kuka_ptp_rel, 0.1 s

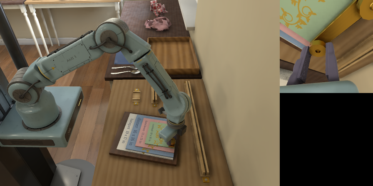R joints -4 55 -17 89 10 45 8, 633 -69 70, 0 -1 -100, 68 73 -1, 28. Torso joints 581. Base. Camera 544 -650 819, -6 75 -65, 100 4 -4

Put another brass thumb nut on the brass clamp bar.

PTP_REL {A1 -1.51, A2 0.76, A3 -3.11, A4 -0.33, A5 3.81, A6 1.28, A7 9.01}
GRIP(0.0)
